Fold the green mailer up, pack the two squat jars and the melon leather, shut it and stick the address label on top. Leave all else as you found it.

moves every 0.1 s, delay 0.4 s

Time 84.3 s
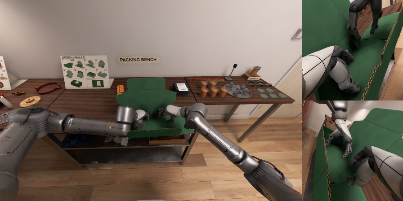C541 R520642365471593520424464554043t514521634i525580635m507581636r489579631e608629279 L486650359500600502453502412086t510500633i525399636m507398635r488398631e389584312

R523501496501481501500
R525501498500480501500 Lt502489502m501498501
R526501501500480502500e528466513
R528500505500480502500e519471515
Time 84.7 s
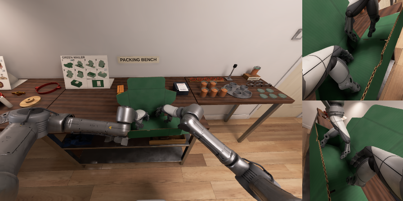C541 R518642366473594522426465557043t514521634i525580635m506581636r488581631e605631279 L486650359501600502453502412086t510500633i525399636m507398636r488398631e389584312

R533500510500480502500r500499500e511475518
R538499513499480502500e504479520
R543499505499480503500
R545498493500480504500
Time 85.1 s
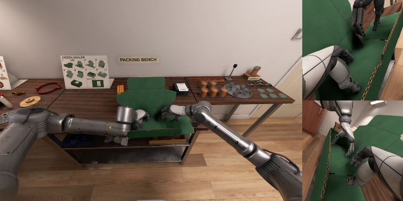C541 R527642364466593514414463534043t514521634i525580635m506580636r488582631e619617282 L486650359500600502453502412085t510500634i525399636m507398636r488398631e389584311

R539498477500485503500 Lm500498501
R530499465500491501500 L498510499
R525500456499495500500
R521501453 Lt502489500
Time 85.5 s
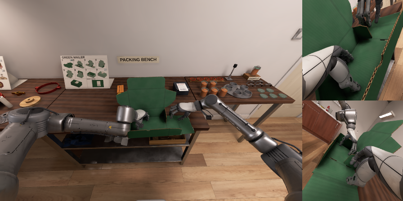C541 R543642367460592504409460508043t514521634i525580635m506580636r488581631e623609288 L486650359500600501453501412085t510500634i525399636m507398635r488398631e389584311

R514501451499498500500
R506501452e520492462 Lt502490500
R493500459
R479500469
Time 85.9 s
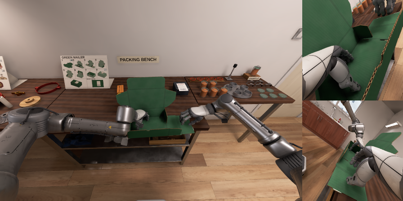C541 R556642353458591498410458494043t514521634i525580635m506580636r488581631e631606278 L486650359500600501453501412085t510500634i525399636m507398635r488398631e389584311

R463501485
R457501500
R474500515 Lm500499501
R496499525
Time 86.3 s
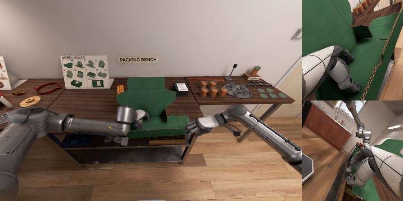C541 R559642334458591498410458493043t514521634i525580635m506580636r488581631e639604263 L485650359500600502452502412085t510499633i525399636m506398635r488398631e388584312

R502499531
R495499533 Lt501491501m501500501
R484499530
R476499526
